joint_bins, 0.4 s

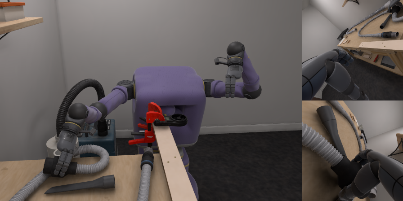R joints 100 30 -29 42 25 -66 -18, 812 -490 949, 21 -42 -88, 98 9 19, 69, tips 17 -1 106, 26 83 107, 7 83 107. L joints 119 28 -45 86 67 -103 24, 622 171 1134, 19 1 -98, -91 39 -17, 83, tips 17 11 104, 26 -92 107, 7 -92 107. Torso joints 143. Camera 1590 -270 1491, -93 11 -36, 11 99 1

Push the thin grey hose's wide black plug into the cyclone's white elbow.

128 128 128 128 128 128 128 148 130 156 126 128 109 126 128 119 128 128 128 128 128 128 128 128 255 128 128 128 128 128 128 128 128 128 128
